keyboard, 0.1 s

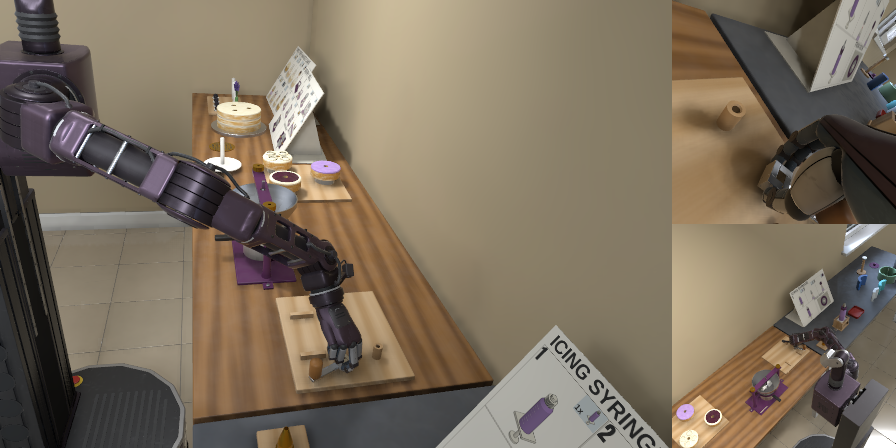R 82 680 708, 0 100 1, 60 1 -80, 18, tips 12 23 104, 20 54 105, 5 54 105, -8 33 53, -17 32 48. Base. Camera 707, 5 48 88, 99 -10 0

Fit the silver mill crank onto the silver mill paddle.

> d1 r8 x15
